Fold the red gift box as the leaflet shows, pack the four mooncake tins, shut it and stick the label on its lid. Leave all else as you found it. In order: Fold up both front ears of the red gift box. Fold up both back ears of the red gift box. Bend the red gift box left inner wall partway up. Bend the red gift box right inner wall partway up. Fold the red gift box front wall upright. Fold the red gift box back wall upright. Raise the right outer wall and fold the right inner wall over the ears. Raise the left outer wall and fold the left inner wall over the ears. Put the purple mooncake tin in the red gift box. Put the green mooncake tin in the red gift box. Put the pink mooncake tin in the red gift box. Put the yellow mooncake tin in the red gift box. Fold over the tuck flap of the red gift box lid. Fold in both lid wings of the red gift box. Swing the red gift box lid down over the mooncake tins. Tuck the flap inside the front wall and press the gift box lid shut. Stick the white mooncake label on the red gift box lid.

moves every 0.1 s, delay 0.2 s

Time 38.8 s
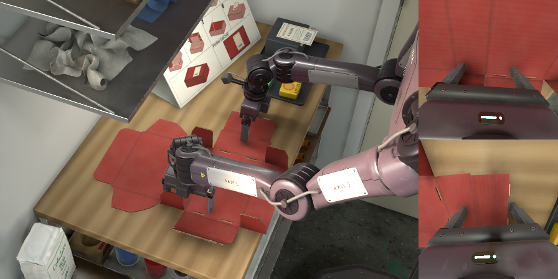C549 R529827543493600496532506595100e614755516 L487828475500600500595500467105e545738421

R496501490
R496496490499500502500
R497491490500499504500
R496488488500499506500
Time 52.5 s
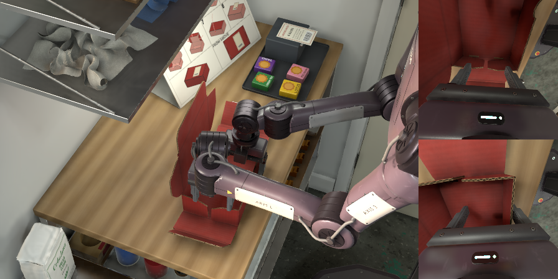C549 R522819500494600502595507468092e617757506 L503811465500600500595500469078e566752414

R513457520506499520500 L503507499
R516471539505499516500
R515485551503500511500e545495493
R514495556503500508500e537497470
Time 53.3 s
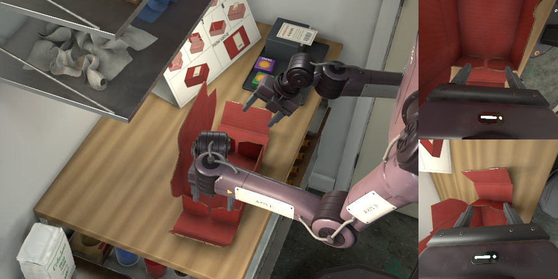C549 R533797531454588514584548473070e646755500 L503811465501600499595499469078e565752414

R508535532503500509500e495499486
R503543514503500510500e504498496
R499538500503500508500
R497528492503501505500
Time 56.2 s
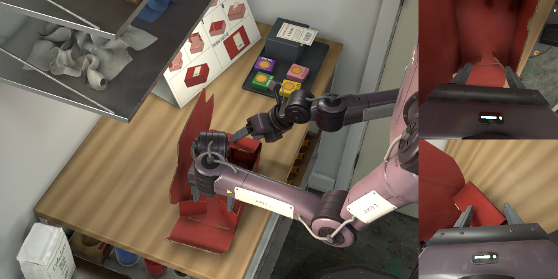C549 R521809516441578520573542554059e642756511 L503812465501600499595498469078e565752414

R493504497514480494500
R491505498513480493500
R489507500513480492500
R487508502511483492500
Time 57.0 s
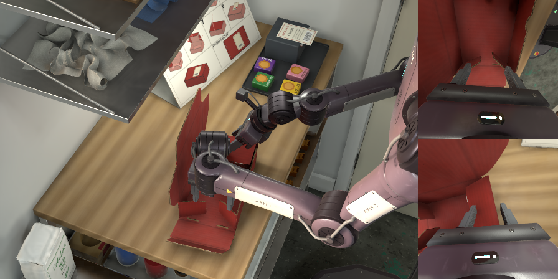C549 R512812515445582516535505594055e629755523 L503811465501600500595499469077e565751414

R494534516503501495484
R497502502500500500500 L497502502500500499500
R496503502
R495504502502501499500
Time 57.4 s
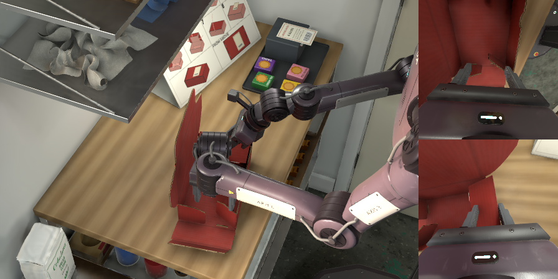C549 R510812514444582512527505596044e629756521 L504811464501600500595499470078e565751415

R500501502502501499516
R504498500502501499500
hold
hold
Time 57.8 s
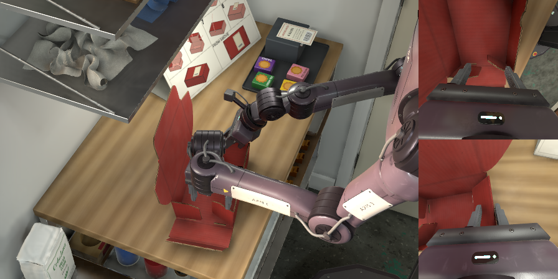C549 R508813515444582511527506596030e628756522 L502812466503600500595497470078e565751416

R500501500 L500502500500500501500
hold
hold
R499503500501499499486 L499493498501500501522
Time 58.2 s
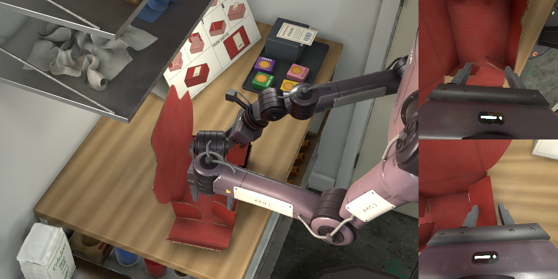C549 R508812515445582512528504596046e628756522 L503811465502600499595498470078e565751415

R497505500503498498500 L497486495501499501500
R497506500504497498500 L493487491500495502500
R498506501504497498500 L491493487500492502500
R499504501 L494502491500494501500
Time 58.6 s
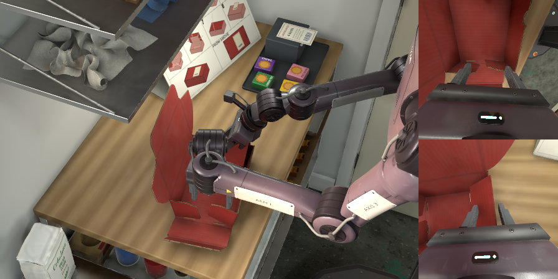C549 R507813515446583513525501597046e625756523 L501808464501600500596499471084e567751417

R501503500 L498509497
L500511499
R501503500502500498495 L500511499500500500482
L501509500
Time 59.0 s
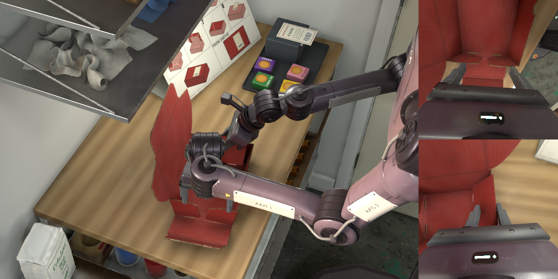C549 R507814515446583513523500597036e625755523 L499809461500600500598500478100e565752414

L502511499
R500503499501500499500 L502513499
L502515498
R500503499 L503516498
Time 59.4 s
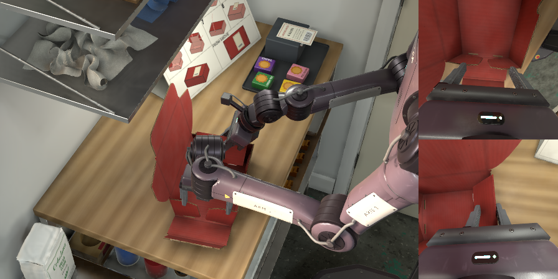C549 R507814515446583513523499597035e624755523 L499810461499600500598501478090e564751412

hold
hold
hold
hold
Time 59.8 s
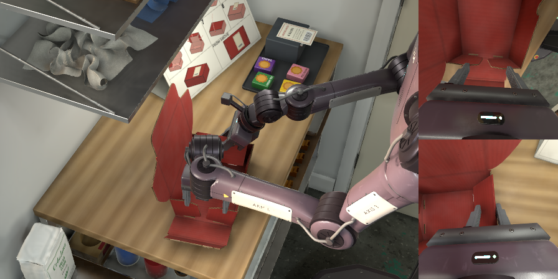C549 R507814515446583513523499597034e624755523 L499810462500600500598500478084e564751413

R499502496501500499506
R499500494500500499520
R498499491 L503515497
R498497489
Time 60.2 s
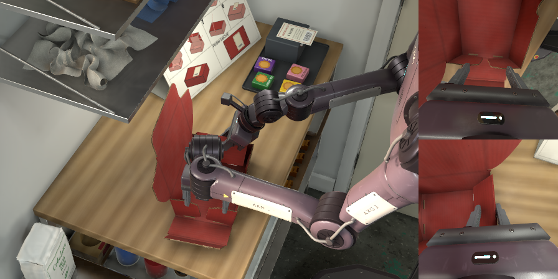C549 R507814515447583514523498597033e624755523 L499811462499600500598501478082e564751412

hold
hold
hold
L505514497499500498481
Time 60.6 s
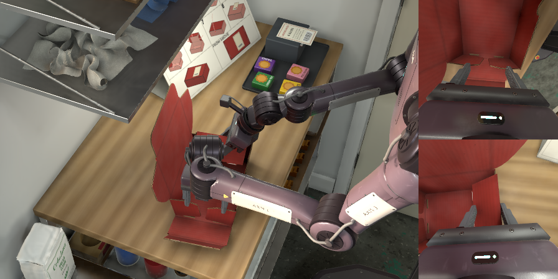C549 R507813513447584514523499597054e623756523 L498811462499600501598502478081e564751412

hold
hold
hold
hold
L503511498
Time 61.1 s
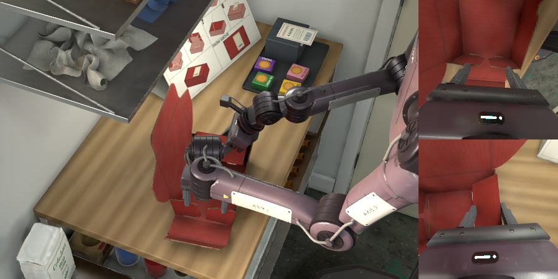C549 R507813513447584513523499597054e623756523 L499811462500600501598500478068e564751412

hold
R500500498
hold
hold
hold
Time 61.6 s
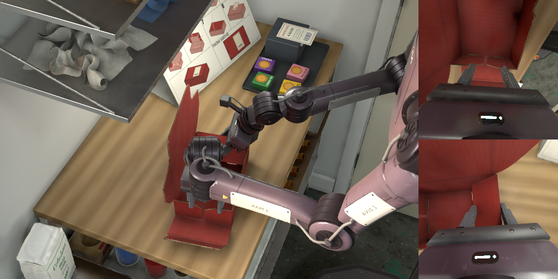C549 R506813513447584514523499597054e623755523 L499812462500600500598500478061e564751412

hold
R496505500501500500497
R491510502501500500493
R489511503500500500500
R490511504500500500484
R492510506500500500500
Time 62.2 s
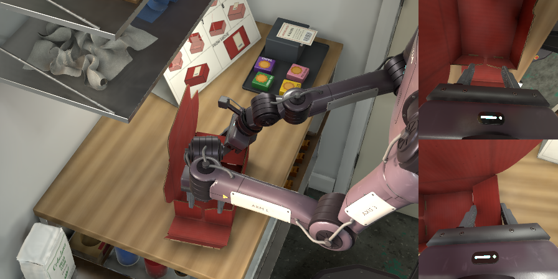C549 R504816513447584514523498597054e620755522 L499812462500600501598500479061e564751412

R493510504500500500490
R495508502500500500491
R498506503500500500490
R499506503500500500490
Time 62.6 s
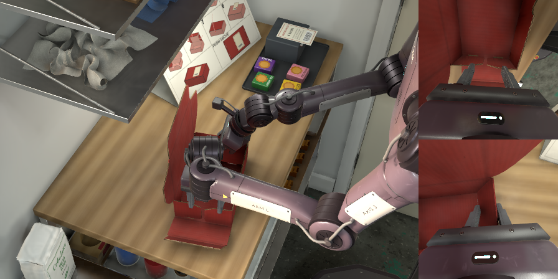C549 R501820517447584514524498597032e617755522 L498812462500600500598500479061e564751412

R499508504501500500490
R499509504501501500490
R499509504501501500490
R499512502502502500492
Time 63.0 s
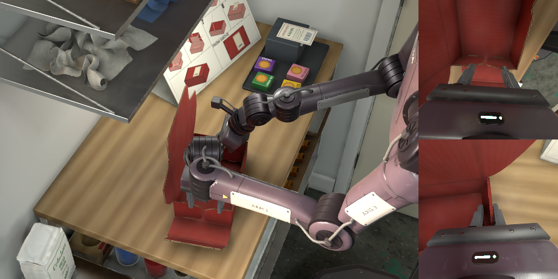C549 R501821518447584513522499598018e618755522 L498812462500600500598500479061e563751412

R499516501502502500500
R499520500
R500524501
R501526502
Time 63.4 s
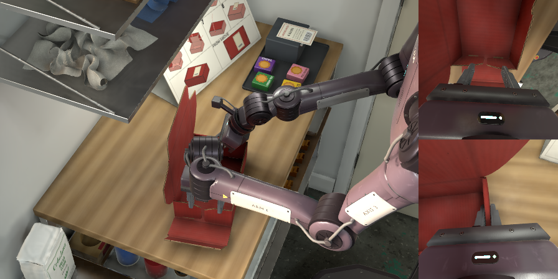C549 R501822519446583512521500598009e617755522 L498812462500600500598500479061e563751412

R502525502
R502525502
hold
hold
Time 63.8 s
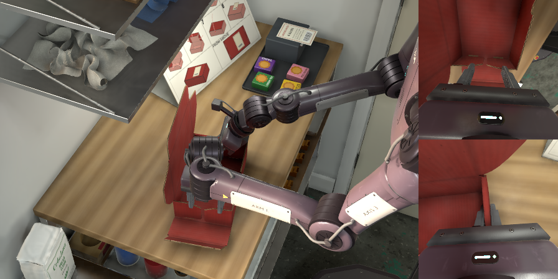C549 R500824519446583512521500598010e616755521 L499812462500600501598501479061e563751412

hold
hold
R502516501 L503494494501497507509
R501511501 L503479489503491514500
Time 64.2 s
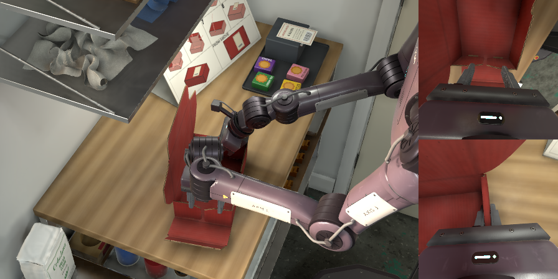C549 R501825519446583512521500598009e616755521 L499812462500600501598500479061e563751412

R501505500 L505474485504478516500
R501500499 L509478483506466514500
R501499499 L511483482507461513500
L512485481508460512500
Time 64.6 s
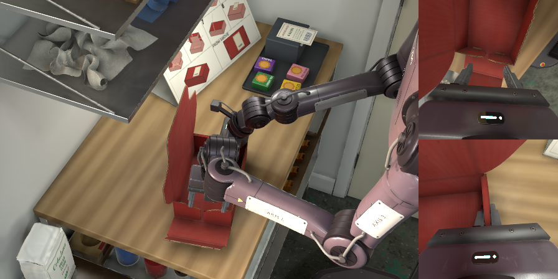C549 R501825519447584512522499598009e617755521 L500804456481598502598519504070e575756398

R501499500 L510487481509459510500
R502499500 L507490481511459509500
R505500501501502500500 L504493481513460508500
R509500501501503500500 L502495481515460507500
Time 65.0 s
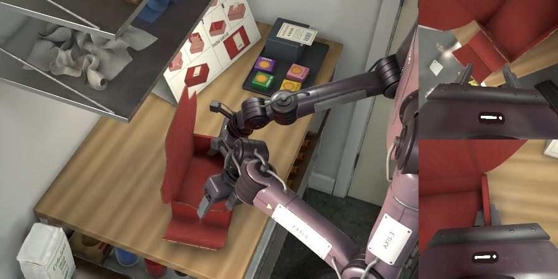C549 R501825519447584513523499597009e617755521 L504797448464593497573530562070e577753378

R513500500501503500500 L500497482517460505500
R515500499501503501500 L498498482518461505500
R515500499500503501500 L497499482519462505500
R514500499500503500500 L496501482520463505500
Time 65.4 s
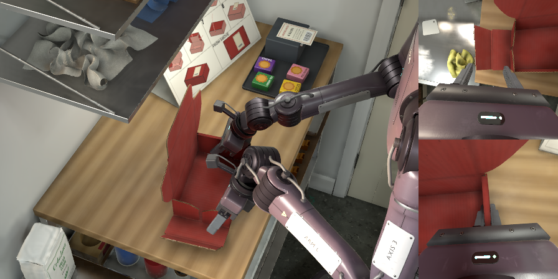C549 R504825519448584516527499596009e621756522 L505795440458591495520515597070e579749368

R513500500501503500500 L495502483520464504500
R511500500501503500500 L495502484520465504500
R507503500 L496503486520468503500e522502503
R503505500 L495503486520470502500e528506512
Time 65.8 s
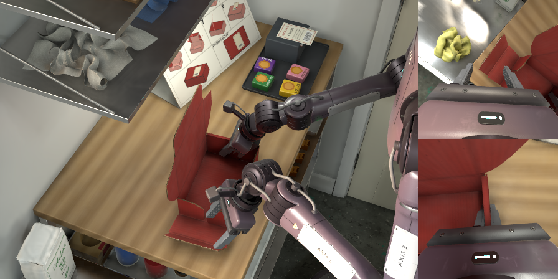C549 R510825519449584518532499595009e625756522 L502796433454589497464484592070e586748364

R501508500 L495505488521472501500e537510526
R501510500 L496508491521475501500e543512540
L496513494521479500500e544510552
L496520496520484501500
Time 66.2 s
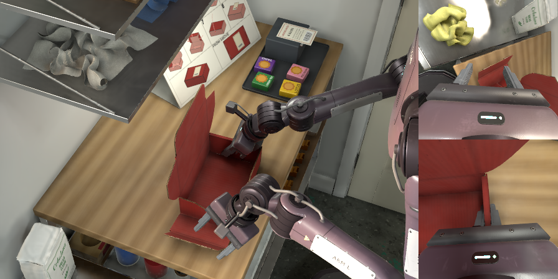C549 R511825518449584518533499594009e625755521 L500798427452588504430459558070e603752375

L497533499516490505500
L499542503511494508500
L501538507506498507500
L503528509503500505500
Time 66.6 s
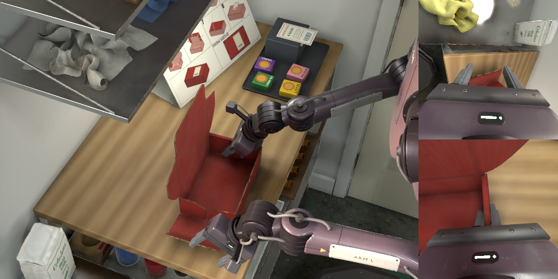C549 R511825518449584518533499594009e625756521 L499809425446582517422443528070e615753392

L502517508501500503500
L501510506500500502500
hold
hold
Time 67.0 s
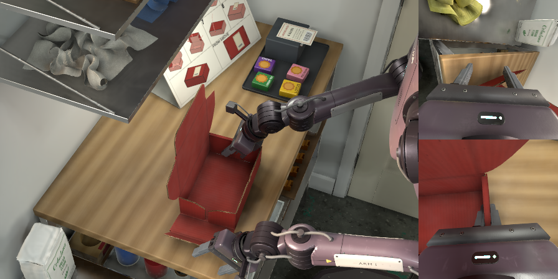C549 R511825518449584518533499594009e625756521 L500820428440578520426437524070e615753393

hold
L499501509
L498501517
L497500521
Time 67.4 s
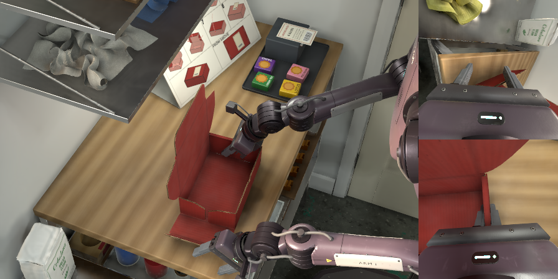C549 R511825518449584518533499594009e625756521 L500821429440577520426437524070e615753394

L497499521
L500493520499501500500
R502510500 L504487519498503500500
L506484519496505501500
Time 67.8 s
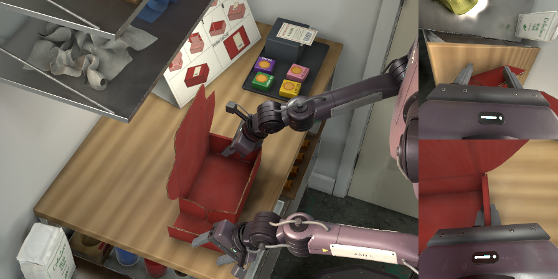C549 R511825519449584519533499594009e625756521 L499820437440577520427437524070e613754397

L507485524495507501500e497501495
L508487528494509501500
L509489532494511502500
R501510498 L510493534494512502500
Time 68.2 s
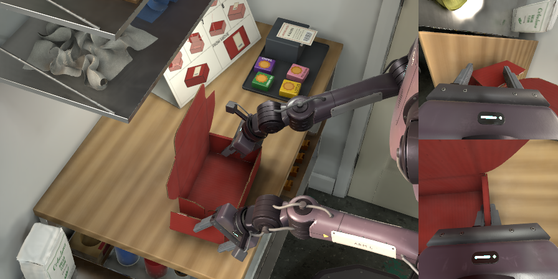C549 R511825519449584519533499594009e625756521 L500813443439578518430437535070e612754394

L511497536494513502500
L510500533492514503500
L506497525489515504496
L504500516487517504500
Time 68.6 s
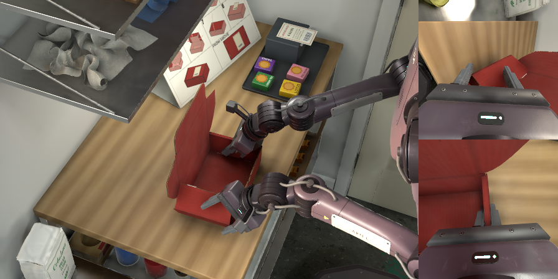C549 R511825519449584519533499594009e625756522 L504809455440578519441441555070e608755393

L500502509486519504492
L498503506485519503500
L497504506485519503495e477501489
L497504507486519503500e477500489
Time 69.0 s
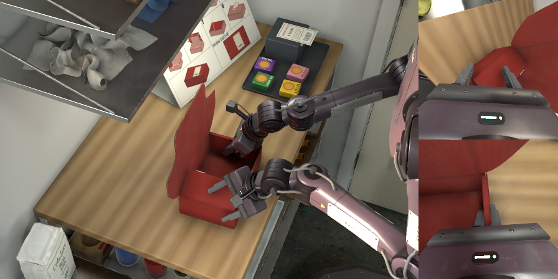C549 R511825519449584519533499594009e625756522 L505809462440578519462452579062e599756390

L497504506485519503500
L496504506485519503500
L495506506485519502500
L492506507485519502500
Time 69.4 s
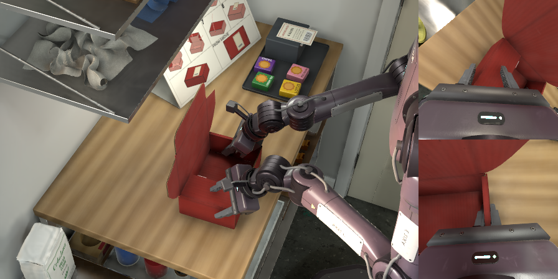C549 R511825519449584519533499594009e625756522 L504810465441579518490471595057e589756386

L490506507486519501496
L489508506488516500500
L488511504490512500492
L487513503493509499500
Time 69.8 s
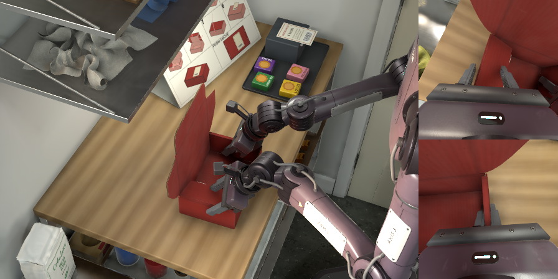C549 R511825519449584519533499594009e625756522 L501813468445582517519492598057e580755386

L486514502496506499485
L487513500498503499500
L490511499499501500490
L492508496500500500491
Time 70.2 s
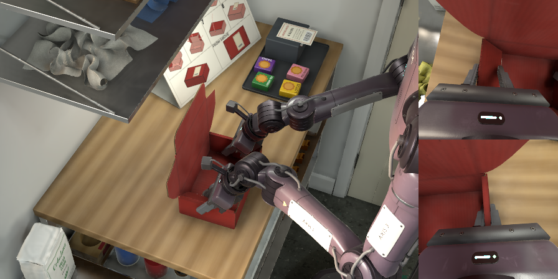C549 R511825519449584519533499594009e625756522 L495818469448584516531501595038e576755390

L496506497500500500490
L496507494500499500487
L496507493500499500478
L496507492
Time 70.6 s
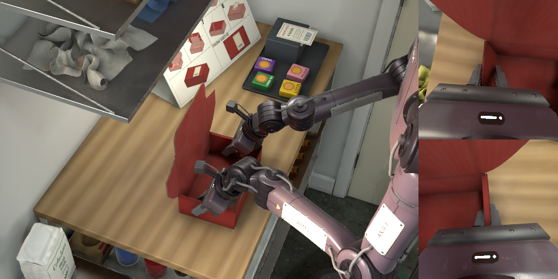C549 R511825519449584519533499594009e625756521 L493821468448584516532501595030e576755391

L496507492
L497509495
L498513497
L498518497
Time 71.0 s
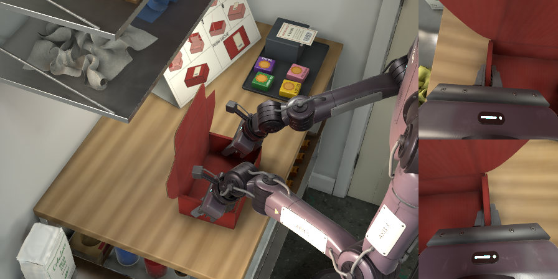C549 R511825519449584519533499594009e625756521 L492823466449584518532500595009e577755391

L498522496
L498524495
L499526494
L499526494
